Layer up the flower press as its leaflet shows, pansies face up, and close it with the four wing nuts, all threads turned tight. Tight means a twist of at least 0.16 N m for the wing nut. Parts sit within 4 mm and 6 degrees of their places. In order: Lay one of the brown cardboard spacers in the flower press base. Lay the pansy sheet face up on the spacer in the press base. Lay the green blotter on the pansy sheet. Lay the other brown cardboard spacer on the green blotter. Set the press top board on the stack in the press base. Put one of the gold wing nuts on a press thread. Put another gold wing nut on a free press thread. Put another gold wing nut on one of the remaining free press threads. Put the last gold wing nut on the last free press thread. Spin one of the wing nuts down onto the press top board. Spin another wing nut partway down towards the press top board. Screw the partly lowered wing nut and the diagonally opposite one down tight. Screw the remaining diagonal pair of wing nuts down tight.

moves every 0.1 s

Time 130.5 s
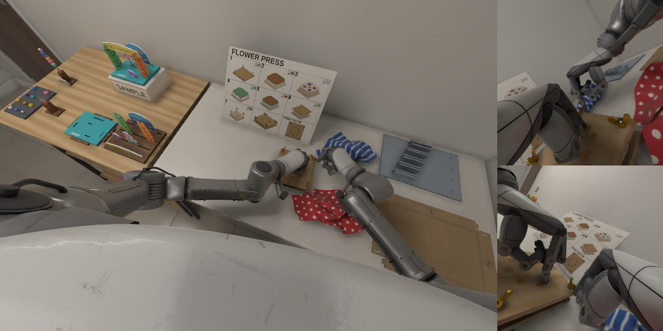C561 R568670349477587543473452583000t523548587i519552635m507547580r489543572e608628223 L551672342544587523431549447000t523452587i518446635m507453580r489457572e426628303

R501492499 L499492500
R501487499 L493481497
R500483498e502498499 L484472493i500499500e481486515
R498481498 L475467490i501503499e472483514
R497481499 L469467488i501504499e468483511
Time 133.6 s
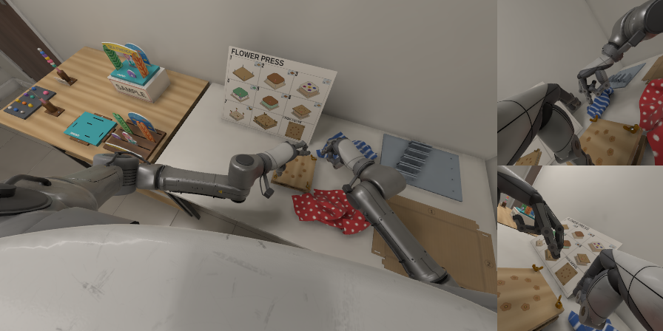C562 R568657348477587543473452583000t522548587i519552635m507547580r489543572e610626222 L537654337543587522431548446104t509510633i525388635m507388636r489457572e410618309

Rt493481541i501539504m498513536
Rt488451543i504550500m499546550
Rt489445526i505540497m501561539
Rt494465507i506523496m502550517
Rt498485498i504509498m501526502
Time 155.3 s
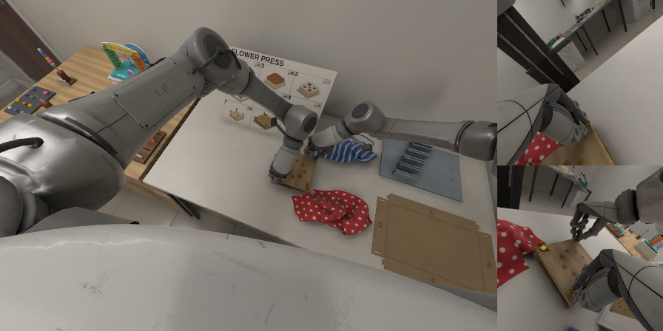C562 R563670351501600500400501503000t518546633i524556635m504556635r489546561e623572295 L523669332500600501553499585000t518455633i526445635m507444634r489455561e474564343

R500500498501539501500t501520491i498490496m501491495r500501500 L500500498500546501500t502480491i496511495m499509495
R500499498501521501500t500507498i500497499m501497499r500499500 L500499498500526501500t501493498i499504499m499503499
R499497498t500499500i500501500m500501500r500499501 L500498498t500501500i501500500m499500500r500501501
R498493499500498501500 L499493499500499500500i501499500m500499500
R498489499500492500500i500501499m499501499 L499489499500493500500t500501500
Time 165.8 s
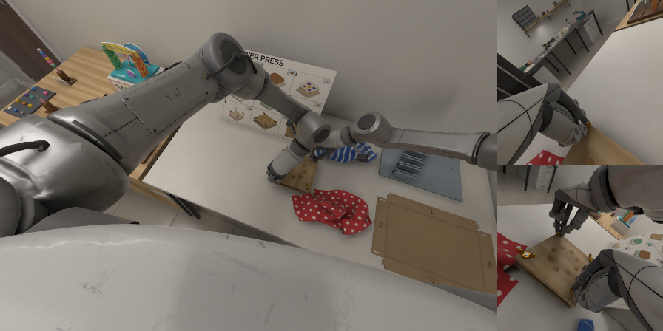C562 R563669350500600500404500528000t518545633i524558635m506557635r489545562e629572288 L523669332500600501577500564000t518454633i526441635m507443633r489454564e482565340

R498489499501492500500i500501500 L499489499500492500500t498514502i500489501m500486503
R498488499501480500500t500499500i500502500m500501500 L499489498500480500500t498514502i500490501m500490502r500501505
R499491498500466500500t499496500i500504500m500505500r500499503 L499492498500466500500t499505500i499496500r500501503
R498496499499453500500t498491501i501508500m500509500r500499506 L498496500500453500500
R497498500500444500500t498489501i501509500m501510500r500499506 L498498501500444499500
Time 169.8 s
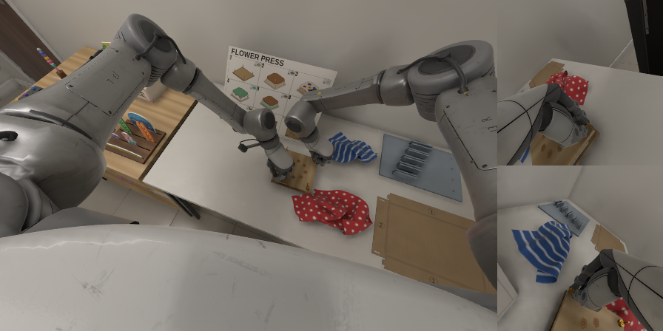C562 R564670349500600500591500459000t518547633i526558636m507560635r490544566e585559322 L524669332500600501433499574000t518455633i526442636m507442635r489456567e444562349

Rt500508497 L499500499499526500500t500493498i498507498m500505498r500500499
Rt500510497i498492498m499495498r500501499 Lt500492497i498508497
Rt501511496i498492497m500494497 Lt500491497m500506497r500500498
Rt501512496i498491497r500501499 L499501500500500500500t501490496i498508497
Rt501513495i498490496m500493497r500500499 Lt501488495i498509496m499507496
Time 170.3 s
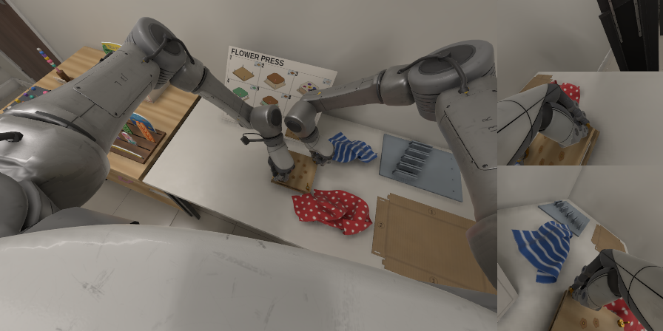C562 R564669349500600500591500459000t518547633i526558636m507559635r489545565e585559322 L524669332500600500444500583000t518455633i525443636m507442635r489456565e448563349

Rt501514494 Lt501487495r500499499
R499501499500503500500t501516493i497489496m499492496r500500499 Lt501486495i498510496m499508496
R499501499500520500500t501517493m499491496r500500499 Lt501485494r500499499
R499501499500538500500t501518492i497488495 L499501499500501500500t501484494i497511496m500509496r500500499
R499501499500550500500t502519492m499490495r500501499 L500501499500505500500t501483493i497511495m499509495
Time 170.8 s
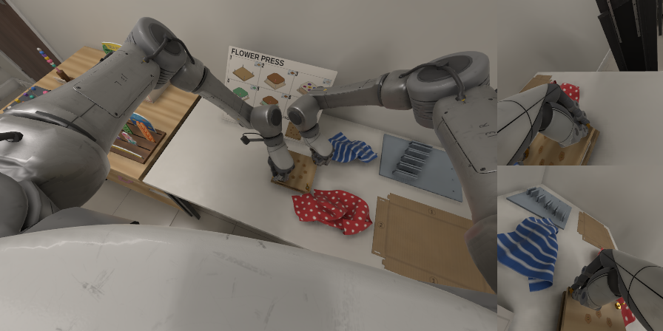C562 R564669349500600500577500436000t518547633i526557636m507559635r489545564e586563321 L524669332500600501445499583000t518455633i526443636m507443635r489455564e449563349

R500501499500555500500t502521491i497487495m499490495r500501499 L500501499500511500500t501482492i497511495m499510495r500500499
R500501499500557501500t502522490m499489494r500501498 L501501499500523500500t502481492i497512495
R500501499500557501500t502523489 L501501499500536500500t502480491m500511494r500499499
R501501499500556500500t502524488i496486494m499488494 L501501498500547501500t502478490i496514494m500511494r500499499
R501501499500553500500t503525488m498487494 L502501498500554501500t502477489m499512493
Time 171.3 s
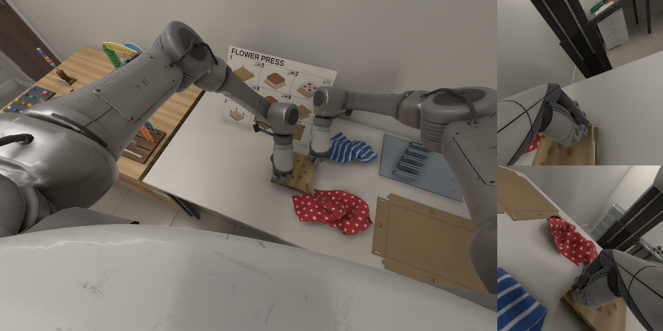C562 R563669349501600500477500403000t518547633i525557636m508559635r489546562e596573314 L523669332500600501502499600000t518455633i525446635m508443635r489454562e462564347

R501501499500545501500t503526487i496485493m498487493r499500499 L501501498500557501500t503475489m498514493r500500499e552508483
R501501499500534501500t503527486 L501501498500556501500t503474488i496514494r500500499
R500501499500520501500t503528486i497484493 L501501498500548501500t503473487e537505484
Rt503528486 L501500499500537501500t503474488m497514492r500500499e523507488
Rt503528486r500501499 L500500499500521500500t501482492i499507496m497509494r500501501
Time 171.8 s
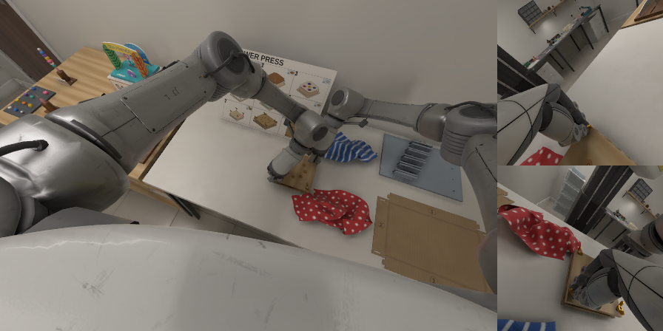C562 R563669350500600500439500420000t518547633i528556636m506558635r488546561e606576307 L523669332500600501573500568000t518455633i523447635m509443635r489454561e481565340

Rt503528486i494486494 L500498499500506500500t499499498i502494500m498498498r500501506
Rt503528486 L501494499500498500500t498511501i502487501m500490500r500501506
Rt503528486 L501489499500492500500t498513501m500488501r500501506
Rt503528486i496484493 L500489499500480500500t498513502i501489501m499490502r500501505
Rt503528486 L499492499500466500500t499505501i500495500m499496501r500501504
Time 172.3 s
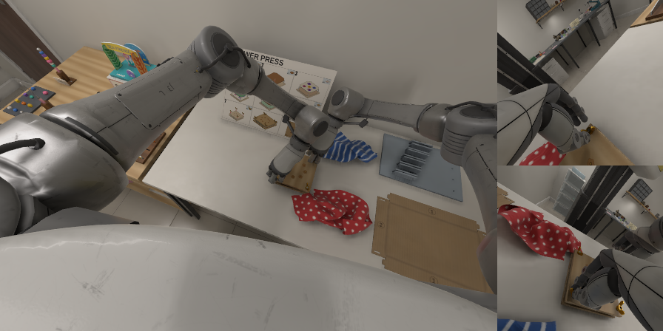C562 R563669350500600500439500420000t518547633i525557636m506558635r489547560e606576307 L523666332500600501567499574018t516467634i526434636m507432635r489456569e478563342

Rt503528486 L498497499500453499500i500498500
Rt503528486 L499499500500444499500
Rt502528486 L498499500499440499500
Rt502528486 L498499500500438499500m500501500
Rt502528486 L499499500500438498500
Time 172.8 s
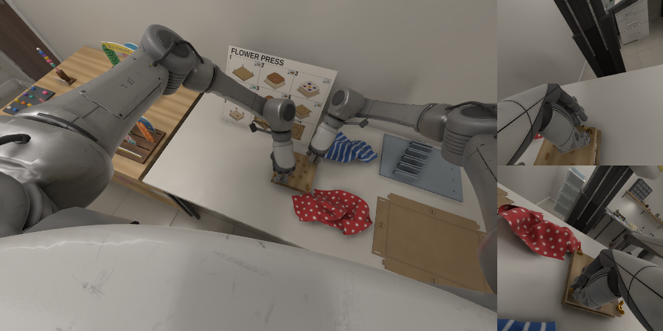C562 R564669349500600500439500420000t518547633i526557636m506558635r489547560e607576307 L524665332498600501465498594021t515468635i526431636m507431636r489456571e453566348

Rt502528486 L499499500500439498500
Rt502528486 L499499499500439498500
Rt502528486 L499499499500439498500
Rt502528486m500488494 L501499498500439498500
Rt502528486 L502498498500439498500e536456506
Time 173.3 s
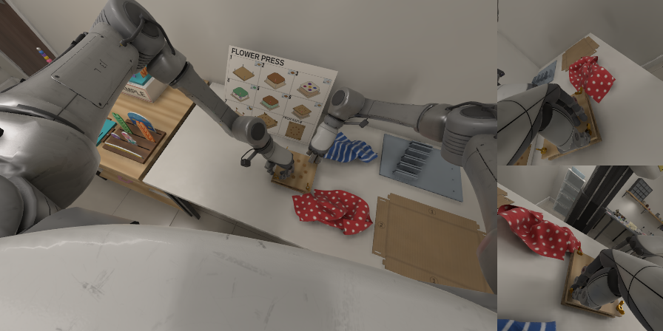C562 R564669349500600500439500421000t518547633i526557636m507558635r489547560e607576307 L524665332500600499400500510020t515468635i526431636m507432636r489456571e440555351

Rt502528486 L501498499501439498500e535476502
Rt502528485 L498500501502440500500e512513498
Rt502528485 L495502500502447501500e489542495
Rt502528485 L493504498501458501500e489546493
Rt502528485 L495503498501475501500
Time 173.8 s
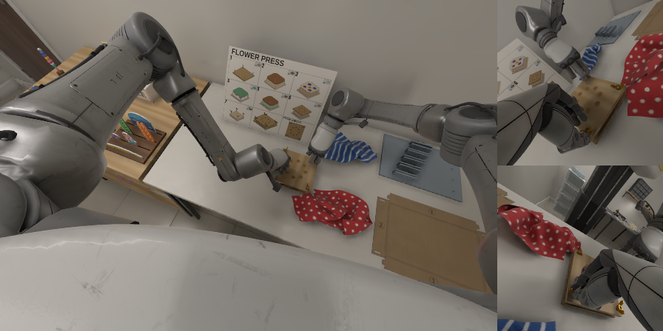C562 R564670350500600500439500421000t518547633i526557636m508558635r489547560e607576307 L524666332500600499432500427020t515468635i526432636m507432636r489456571e445561350

Rt502528485
Rt502528485 L500500499
Rt502528485
Rt502528485
Rt502528485
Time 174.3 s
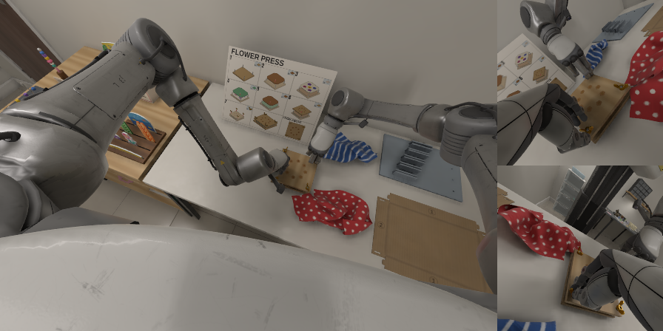C562 R564670350500600500439500421000t518547633i526557636m508558635r489547560e607576307 L523666332500600500434500425020t515468635i526432636m507432636r489456571e445563349

Rt502528485 L500499500500509500500
Rt502528485i496485493 L500498500500526500500e491485503
Rt502528485 L499502501500529500500
Rt502528486 L498510500500517500500
Rt502529486i495485494 L498513499t501495500i500504500m500504500
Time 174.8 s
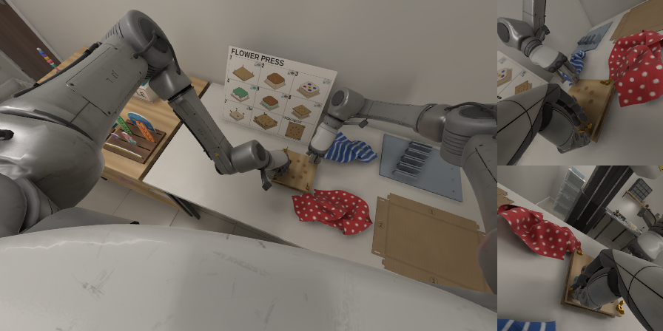C562 R564670350500600500439500421000t518547633i527556636m508558635r489547560e607576307 L523669332499600501414500449020t515468635i526432636m507432636r489456571e442560350

Rt503529486 L499508499t501494500i500506500m500506500
Rt503529486 L500502500500501499500t501494500i500506500
Rt503529485 Lt501494500i500506500m500506500
Rt503529485 L499499499500502500500t501495500i500506500m500506500e501496501
Rt503529484 L500499499500503500500t500499500i500507500m500506500
